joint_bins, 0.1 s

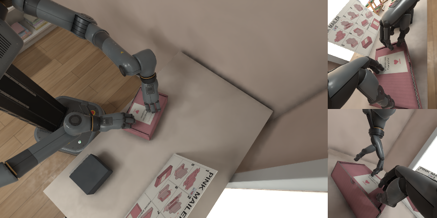R joints 40 51 -74 104 -20 -37 99, 596 -34 89, 40 27 -87, 85 25 47, 15, tips 17 32 124, 25 63 124, 6 62 125, -13 40 67. L joints 48 22 -32 74 53 -79 -31, 658 87 95, -2 21 -98, -40 89 20, 83, tips 17 3 124, 28 -95 125, 6 -97 125, -17 -96 121. Torso joints 616. Base. Camera 805 -255 878, -9 37 -92, 97 25 1

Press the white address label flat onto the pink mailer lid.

128 128 128 128 128 128 128 84 128 128 128 128 128 128 128 128 128 128 128 128 133 125 128 118 129 130 125 225 128 128 128 128 128 128 128 128 128 128 128 128 128 128 128 128
